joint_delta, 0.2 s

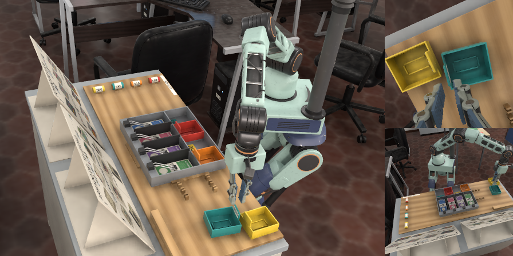R joints -53 48 32 68 -25 71 -21, 236 574 113, 0 -1 -100, 96 27 0, 18. Torso joints 290. Base. Camera 454 1570 1103, -6 -80 -60, -100 2 7

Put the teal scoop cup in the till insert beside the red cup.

R493506499489499501504500
